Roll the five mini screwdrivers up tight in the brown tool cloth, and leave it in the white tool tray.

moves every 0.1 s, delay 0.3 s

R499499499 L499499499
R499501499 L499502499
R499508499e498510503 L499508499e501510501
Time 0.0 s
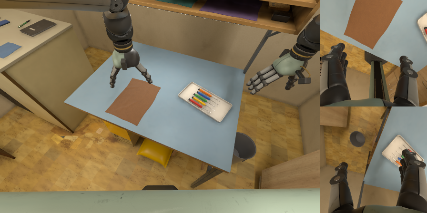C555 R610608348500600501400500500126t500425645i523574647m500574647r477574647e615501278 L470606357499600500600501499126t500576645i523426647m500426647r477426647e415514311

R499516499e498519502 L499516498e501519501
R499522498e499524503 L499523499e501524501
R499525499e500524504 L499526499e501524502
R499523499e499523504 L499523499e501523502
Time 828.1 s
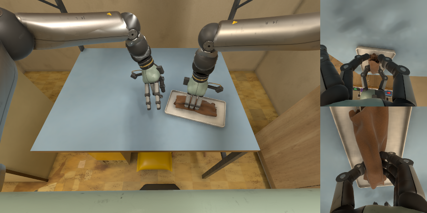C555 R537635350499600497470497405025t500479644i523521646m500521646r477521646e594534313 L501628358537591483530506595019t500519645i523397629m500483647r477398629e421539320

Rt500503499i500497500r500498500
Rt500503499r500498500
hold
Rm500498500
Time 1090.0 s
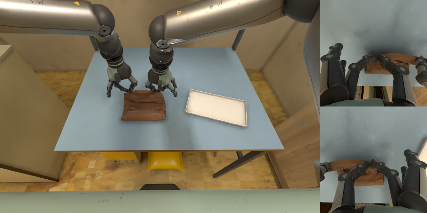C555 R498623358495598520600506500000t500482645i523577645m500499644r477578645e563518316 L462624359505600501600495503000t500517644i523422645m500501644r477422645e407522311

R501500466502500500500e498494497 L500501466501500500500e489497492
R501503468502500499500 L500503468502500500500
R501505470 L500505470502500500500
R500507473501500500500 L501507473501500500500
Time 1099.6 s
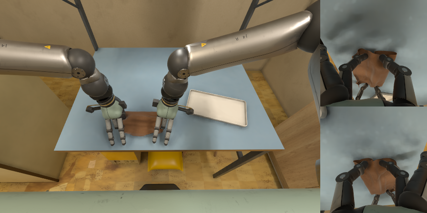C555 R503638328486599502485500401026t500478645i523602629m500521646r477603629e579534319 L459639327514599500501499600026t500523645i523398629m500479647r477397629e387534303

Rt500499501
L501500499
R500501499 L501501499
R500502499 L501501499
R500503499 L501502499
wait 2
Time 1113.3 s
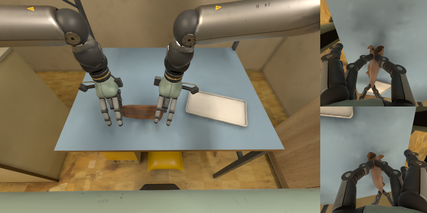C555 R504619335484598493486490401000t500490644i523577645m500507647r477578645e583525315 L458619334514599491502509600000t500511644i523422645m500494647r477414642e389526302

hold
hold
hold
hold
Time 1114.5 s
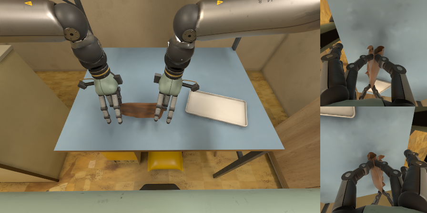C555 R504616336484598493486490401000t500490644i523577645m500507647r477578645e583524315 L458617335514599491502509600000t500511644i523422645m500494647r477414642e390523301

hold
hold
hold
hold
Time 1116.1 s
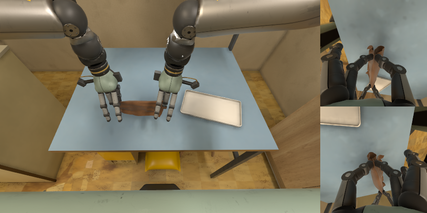C555 R504615337484599493486490401000t500490644i523577645m500507647r477578645e582522315 L458615336514599491502509600000t500511644i523422645m500494647r477414642e389523301

B500491500
B500491500
B500492500
B500493500
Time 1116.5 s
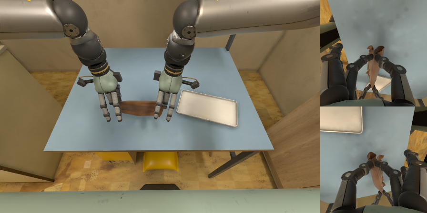C555 R504615337484598493486490401000t500490644i523577645m500507647r477578645e582522315 L458615336514599491502509600000t500511644i523422645m500494647r477414642e389523301

B500494500
B500495500
B500497500
hold
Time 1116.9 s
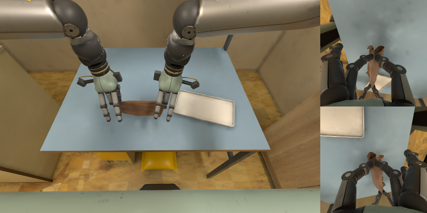C555 R504615337484598493486490401000t500490644i523577645m500507647r477578645e582522315 L458615336514599491502509600000t500511644i523422645m500494647r477414642e389523301

hold
B500499500
hold
hold
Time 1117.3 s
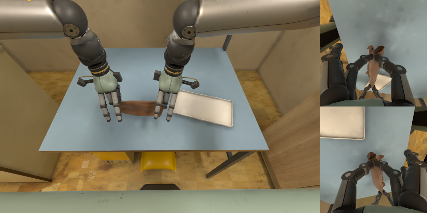C555 R504615337484598493486490401000t500490644i523577645m500507647r477578645e582522315 L458615336514599491502509600000t500511644i523422645m500494647r477414642e390523301

B500499500
B500498500
B500497500
B500497500
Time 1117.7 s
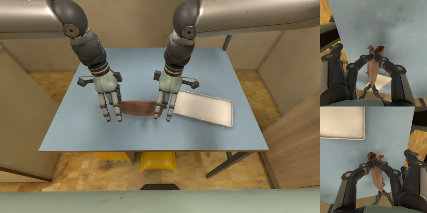C555 R504615337484598493486490401000t500490644i523577645m500507647r477578645e582522315 L458615336514599491502509600000t500511644i523422645m500494647r477414642e390523301

B500497500
B500497500
B500497500
B500496500
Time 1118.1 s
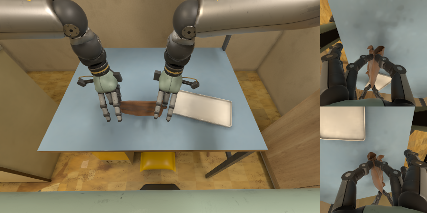C555 R504615337484598493486490401000t500490644i523577645m500507647r477578645e582522315 L458615336514599491502509600000t500511644i523422645m500494647r477414642e390523301

B500496500
B500496500
B500496500
B500495500
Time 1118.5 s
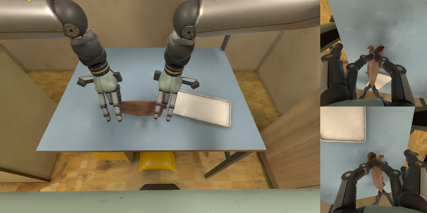C555 R504615337484599493486490401000t500490644i523577645m500507647r477578645e582522315 L458615336514599491502509600000t500511644i523422645m500494647r477414642e390523301

B500495500
B500495500
B500495500
B500495500
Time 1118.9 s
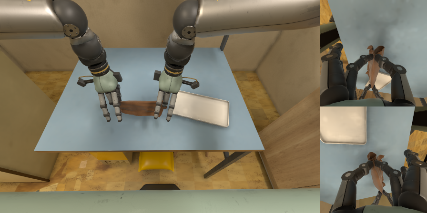C555 R504615337484599493486490401000t500490644i523577645m500507647r477578645e582522315 L458615336514599491502509600000t500511644i523422645m500494647r477414642e390523301

B500495500
B500494500
B500494500
B500495500
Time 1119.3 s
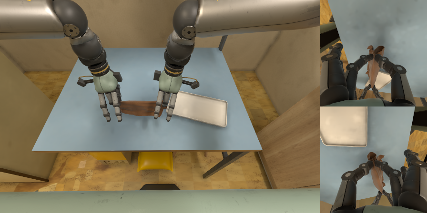C555 R504615337484598493486490401000t500490644i523577645m500507647r477578645e582522315 L458615336514599491502509600000t500511644i523422645m500494647r477414642e390523301

B500495500
B500494500
B500494500
B500495500
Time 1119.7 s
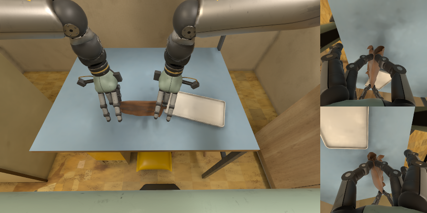C555 R504615337484598493486490401000t500490644i523577645m500507647r477578645e582522315 L458615336514599491502509600000t500511644i523422645m500494647r477414642e389523301

B500495500
B500495500
B500495500
B500495500
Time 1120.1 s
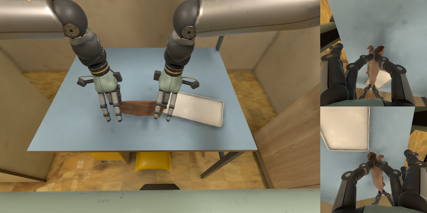C555 R504615337484598493486490401000t500490644i523577645m500507647r477578645e582522315 L458615336514599491502509600000t500511644i523422645m500494647r477414642e390523301

B500496500
B500496500
B500496500
B500496501
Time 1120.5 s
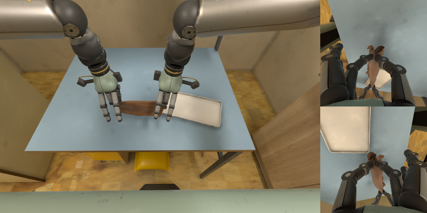C555 R504615337484598493486490401000t500490644i523577645m500507647r477578645e582522315 L458615336514599491502509600000t500511644i523422645m500494647r477414642e390523301

B500497500
B500497500
B500497500
B500497500
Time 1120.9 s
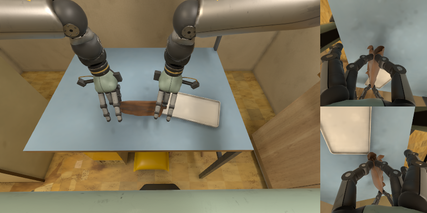C555 R504615337484598493486490401000t500490644i523577645m500507647r477578645e582522315 L458615336514599491502509600000t500511644i523422645m500494647r477414642e390523301

B500498500
B500498500
hold
B500499500
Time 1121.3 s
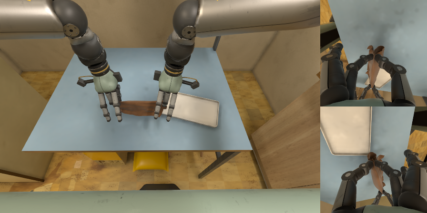C555 R504615337484598493486490401000t500490644i523577645m500507647r477578645e582522315 L458615336514599491502509600000t500511644i523422645m500494647r477414642e390523301

hold
hold
B500495500
B500484500
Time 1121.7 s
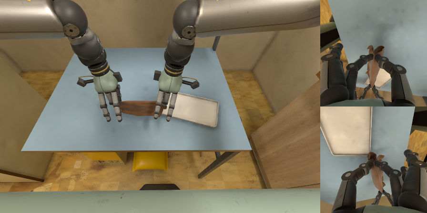C555 R504615337484598493486490401000t500490644i523577645m500507647r477578645e582522315 L458615336514599491502509600000t500511644i523422645m500494647r477414642e390523301

B500471500
B500466500
B500471500
B500486500
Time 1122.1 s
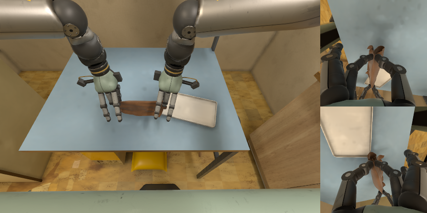C555 R505615337485599493486491401000t500490644i523577645m500507647r477578645e583522315 L459616336515598491502509600000t500511644i523422645m500494647r477414642e391522302

hold
hold
hold
hold
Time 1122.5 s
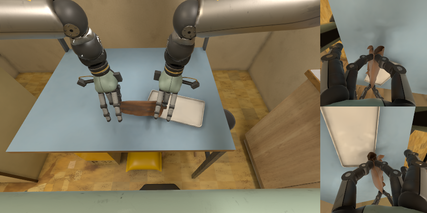C555 R503615337483598493486490401000t500490644i523577645m500507647r477578645e579522315 L457615336513599491502509600000t500511644i523422645m500494647r477414642e387522301

hold
hold
hold
hold
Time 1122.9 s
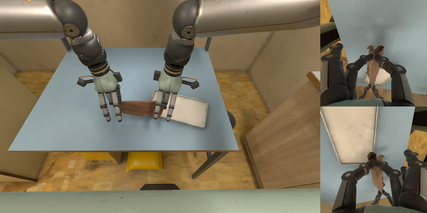C555 R504615337485599493486490401000t500490644i523577645m500507647r477578645e583522315 L459616336514599491502509600000t500511644i523422645m500494647r477414642e390523301

hold
R501499499 L500499499
hold
L501499499
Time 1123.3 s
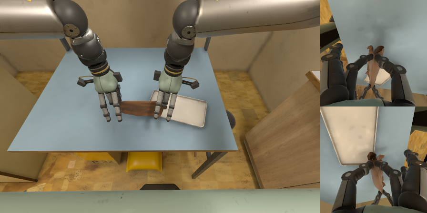C555 R504615337484599493486490401000t500490644i523577645m500507647r477578645e582522315 L458615336514599491502509600000t500511644i523422645m500494647r477414642e390523302

hold
hold
hold
hold
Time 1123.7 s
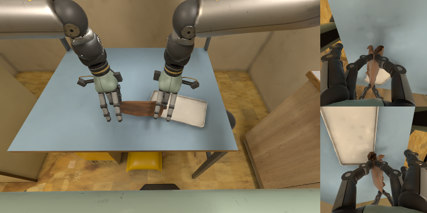C555 R504615337484599493486490401000t500490644i523577645m500507647r477578645e582522315 L458615336514599491502509600000t500511644i523422645m500494647r477414642e390522302

hold
hold
hold
hold
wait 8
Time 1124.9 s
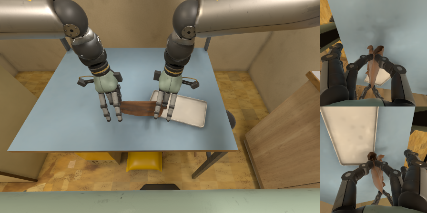C555 R504615337484599493486490401000t500490644i523577645m500507647r477578645e582522315 L458615336514599491502509600000t500511644i523422645m500494647r477414642e390523302

hold
hold
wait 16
R503499499500501500500 L501499500500501500500
R506499500501502500500 L503499502501502500500
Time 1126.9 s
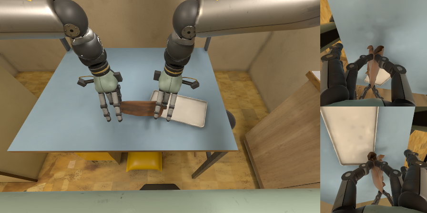C555 R504615337484599493486490401000t500490644i523577645m500507647r477578645e582522315 L458615336514599491502509600000t500511644i523422645m500494647r477414642e390523302

R509499501501502500500 L508499504501502500500
R512499502501503500500 L511499506501502500500
R516500504501504500500 L515499508501503500500
R519500505502504500500 L518499510502503500500
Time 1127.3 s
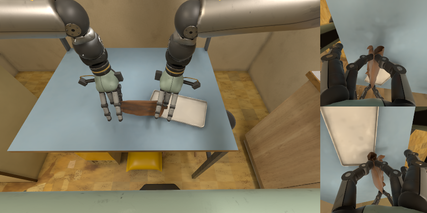C555 R506615337484599494484491402000t500490644i523577645m500507647r477578645e583522314 L460615337514599491504509600000t500511644i523422645m500494647r477414642e391522302

R521499505502504499500 L520499512502504500500
R523499505502505499500 L522498513503505500500
R524499506503506499500 L524498514503505500500
R525499506503506499500 L525499515503505500500
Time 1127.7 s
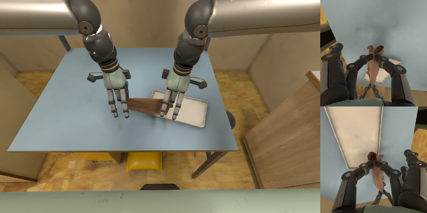C555 R512615339484599496479493402000t500490644i523577645m500507647r477578645e588523313 L466616341514599492508507599000t500511644i523422645m500494647r477414642e396522306

R526500506502506499500 L525500515503505500500
R526502507502506499500 L526501516503505499500
R525504507503506499500e515501492 L526503516503505499500
R524505507503505499500 L524505515503505499500
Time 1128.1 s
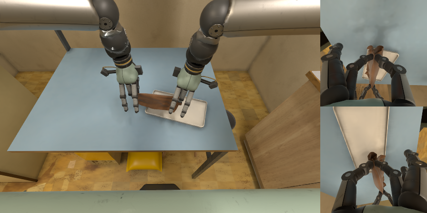C555 R522615342485599501471497404000t500490644i523577645m500507647r477578645e596523309 L476616348513599494516503599000t500511644i523422645m500494647r477414642e406522311

R523505506502505499500 L523506514503504500500
R522506505502505499500 L522507514503504500500e527503508
R520507505502505499500 L520507513502504499500
R517507504502505499500 L518507511502504499500
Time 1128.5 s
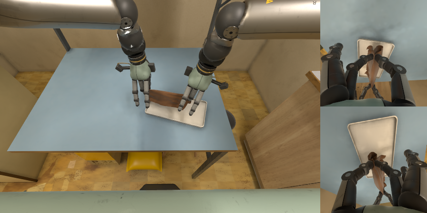C555 R533617345486599506463500407000t500490644i523577645m500507647r477578645e603524305 L487618355514599497523500597000t500511644i523422645m500494647r477414642e417523315

R514507504502504499500 L515506509502503499500
R512506503501503499500 L512505507502502500500
R509504501 L508503505501502500500
R505502500501501499500 L504502503
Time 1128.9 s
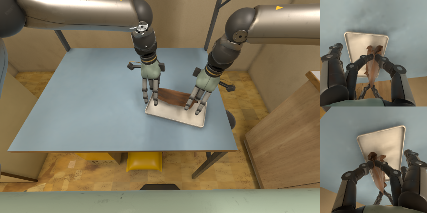C555 R541621348488599509457503410000t500490644i523577645m500507647r477578645e608527303 L496621360515599499529497596000t500511644i523422645m500494647r477414642e427525318

L501501501
R500499499500501500500
hold
hold
